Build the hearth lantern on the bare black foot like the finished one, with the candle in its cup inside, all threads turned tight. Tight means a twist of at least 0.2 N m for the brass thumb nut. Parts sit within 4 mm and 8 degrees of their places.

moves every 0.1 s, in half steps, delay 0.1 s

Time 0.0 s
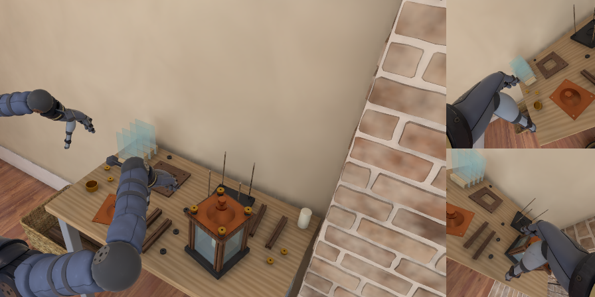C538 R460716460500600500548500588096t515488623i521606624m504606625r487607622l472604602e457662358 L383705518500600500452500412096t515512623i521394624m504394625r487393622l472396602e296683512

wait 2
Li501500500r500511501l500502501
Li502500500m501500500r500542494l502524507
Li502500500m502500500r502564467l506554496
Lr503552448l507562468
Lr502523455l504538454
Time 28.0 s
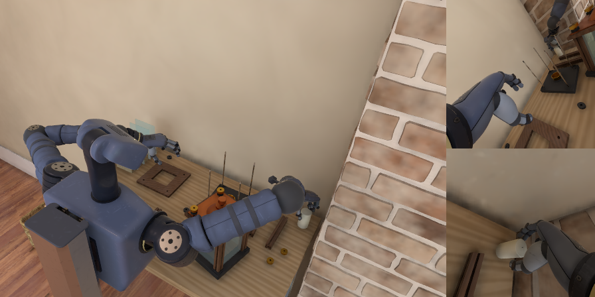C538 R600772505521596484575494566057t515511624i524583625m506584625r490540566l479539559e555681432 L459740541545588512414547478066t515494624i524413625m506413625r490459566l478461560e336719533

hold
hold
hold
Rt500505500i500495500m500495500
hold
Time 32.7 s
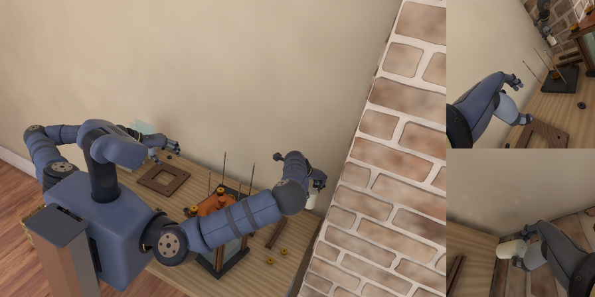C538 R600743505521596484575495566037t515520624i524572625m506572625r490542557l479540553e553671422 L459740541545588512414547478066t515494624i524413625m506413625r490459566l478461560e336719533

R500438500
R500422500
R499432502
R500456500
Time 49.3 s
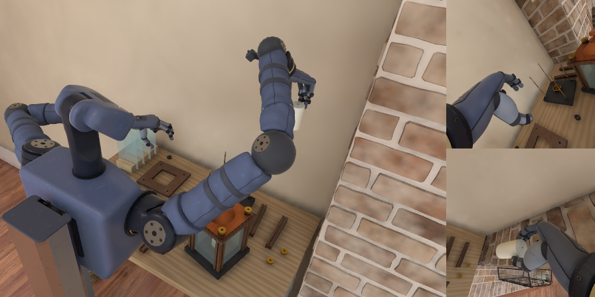C538 R562641489521596483576495565037t515520624i524572625m506572625r490542557l479540553e530621399 L453712531545589511414546478066t515494624i524413625m506413625r490459566l478461560e329689520

hold
hold
hold
hold
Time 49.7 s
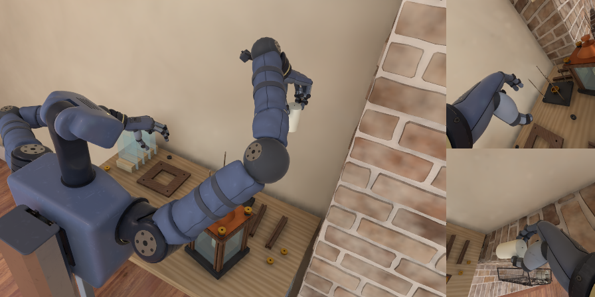C538 R559639483522596485576493565037t515520624i524572625m506572625r490542557l479540553e530621399 L451711526546588512414547479066t515494624i524413625m506413625r490459566l478461560e329690520

hold
hold
R494496491
R502502504
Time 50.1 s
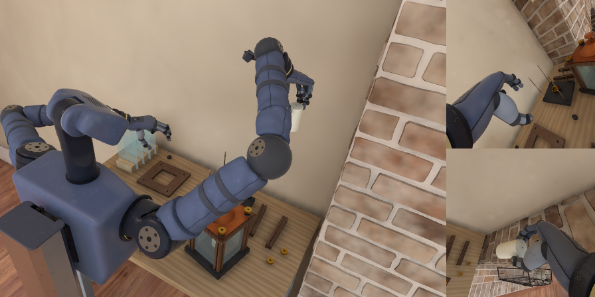C538 R560640484522596484576494565037t515520624i524572625m506572625r490542557l479540553e530621400 L451711527545588512414547479066t515494624i524413625m506413625r490459566l478461560e329690520

hold
hold
hold
R495482494
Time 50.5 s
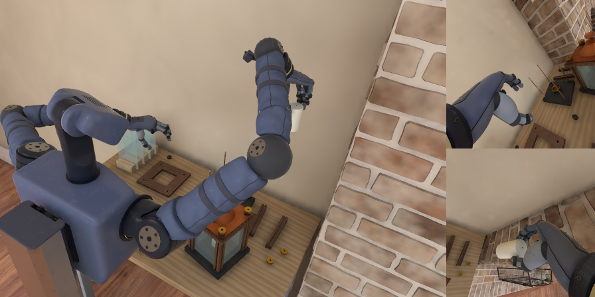C538 R561641486521596484576494565037t515520624i524572625m506572625r490542557l479540553e530621400 L452712528545588512414547478066t515494624i524413625m506413625r490459566l478461560e329690520

R498464496
R499440502e489494524
R499424504e490496537 L500502503
R500436503e497504540
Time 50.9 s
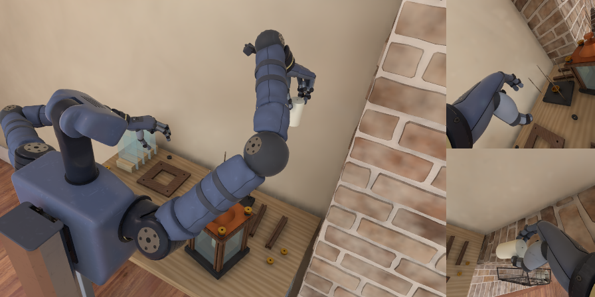C538 R560631485521596484576494565037t515520624i524572625m506572625r490542557l479540553e528620405 L451711527545588512414547478066t515494624i524413625m506413625r490459566l478461560e329690520

R500456500e510514537
R501480496e511514523
R502494497
hold
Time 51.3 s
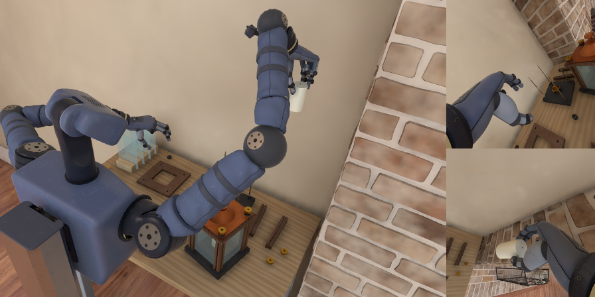C538 R560623485521596484576494565037t515520624i524572625m506572625r490542557l479540553e529622410 L451712528545588512414547478066t515494624i524413625m506413625r490459566l478461560e329690520

hold
hold
hold
hold
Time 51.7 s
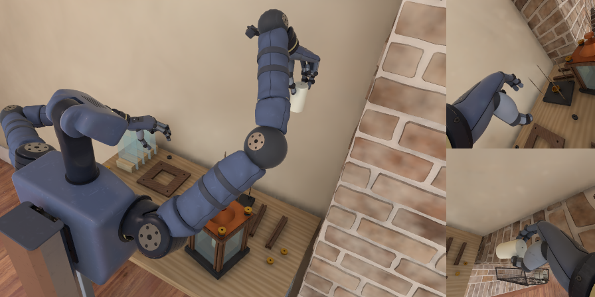C538 R560623485521596484576494565037t515520624i524572625m506572625r490542557l479540553e529622410 L451711528545588512414547478066t515494624i524413625m506413625r490459566l478461560e329690520

R499498502
hold
hold
R498500499
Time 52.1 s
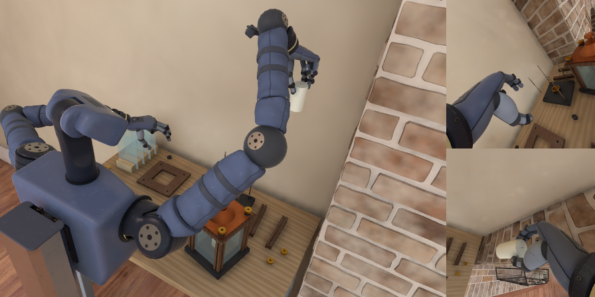C538 R560623485521596484576494565037t515520624i524572625m506572625r490542557l479540553e529622410 L452711527545588512414547478066t515494624i524413625m506413625r490459566l478461560e329690520

hold
R498492499e511514516
R498484499e521532538
R503488500e522536541
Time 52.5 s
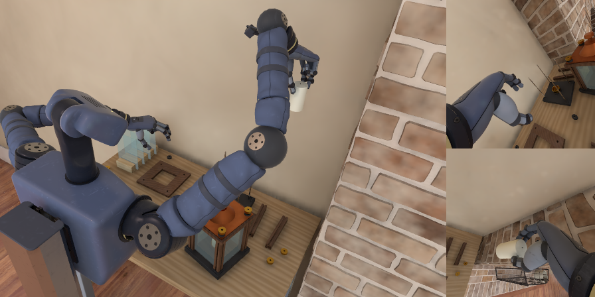C538 R560622485522596484575494565037t515520624i524572625m506572625r490542557l479540553e530623411 L451711527545588512414547478066t515494624i524413625m506413625r490459566l478461560e329690520

Re512522524
hold
hold
hold
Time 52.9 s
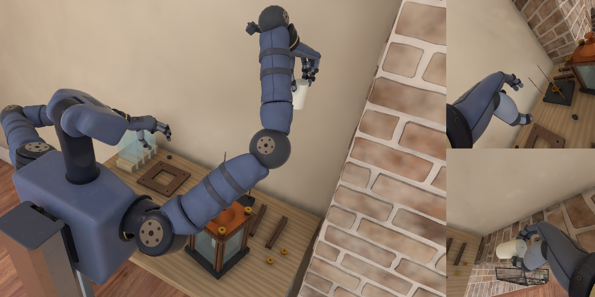C538 R560621485521596484576494565037t515520624i524572625m506572625r490542557l479540553e533628417 L452712528545588512414547478066t515494624i524413625m506413625r490459566l478461560e329690520

hold
hold
hold
R500500500
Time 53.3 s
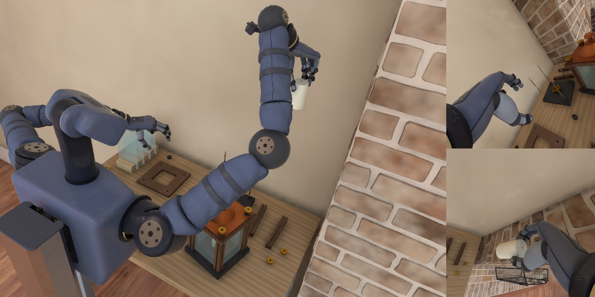C538 R560621485521596484576494565037t515520624i524572625m506572625r490542557l479540553e533628417 L451711528545588512414547478066t515494624i524413625m506413625r490459566l478461560e329690520

hold
hold
R501498498
hold
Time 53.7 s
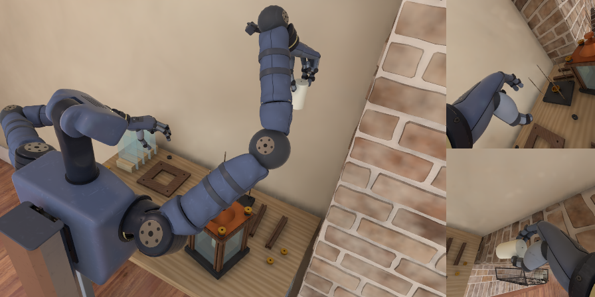C538 R560621485521596484576494565037t515520624i524572625m506572625r490542557l479540553e533628417 L451711527545588512414547478066t515494624i524413625m506413625r490459566l478461560e329690520

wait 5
R498498499
hold
hold
R498500499
R498508499e502512504 L500508500e500510500
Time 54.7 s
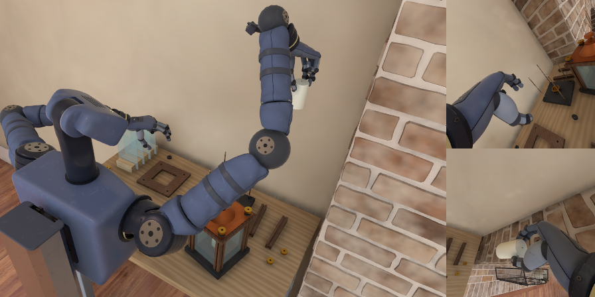C538 R560620485521596484576494565037t515520624i524572625m506572625r490542557l479540553e533628416 L451711528545588512414547478066t515494624i524413625m506413625r490459566l478461560e329690520

R501524498e502528504 L500524500e500524500
R503540500e502540501 L500540500e500538500
R500550500e504546498 L500550500e500546500
R499552502e505548496 L500552500e500548500
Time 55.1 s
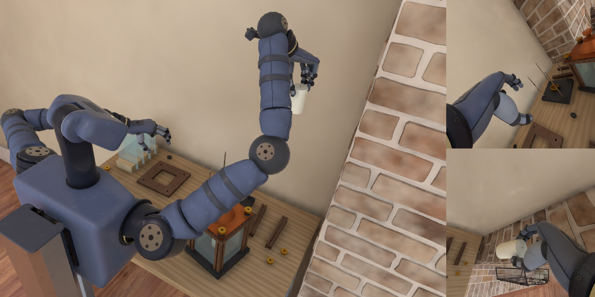C538 R560626485521596484576494565037t515520624i524572625m506572625r490542557l479540553e534634417 L451717528545588512414547478066t515494624i524413625m506413625r490459566l478461560e329695520

R498546499e501542498 L500546500e500544500
R498540499e500542500 L498542499e500542500
R498536499e499540502 L498538499e500540500
R500530500e494534505 L500530500e502536501
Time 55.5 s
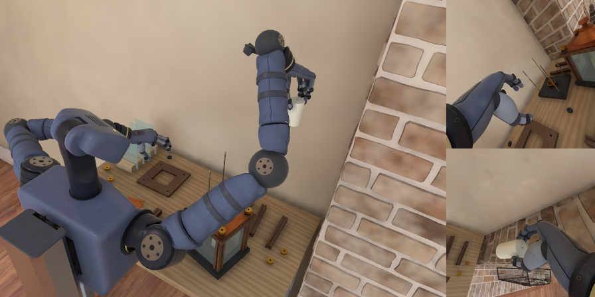C538 R560636485521596484576494565037t515520624i524572625m506572625r490542557l479540553e535644416 L451727528545588512414547478066t515494624i524413625m506413625r490459566l478461560e329705520

Re491520506 L500514500e502522501
hold
hold
hold
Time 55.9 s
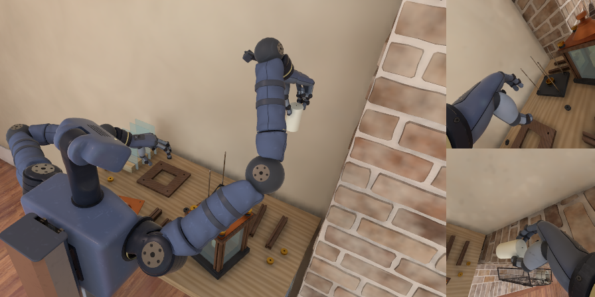C538 R560640485521596484576494565037t515520624i524572625m506572625r490542557l479540553e533648417 L451731528545588512414547478066t515494624i524413625m506413625r490459566l478461560e329709520

hold
R501498498
hold
hold
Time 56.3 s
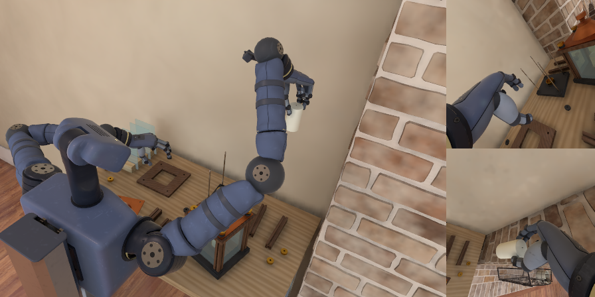C538 R561640485521596484576494565037t515520624i524572625m506572625r490542557l479540553e533648417 L451731528545588512414547478066t515494624i524413625m506413625r490459566l478461560e329709520

hold
hold
R500498500
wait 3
R498504499 L500504500
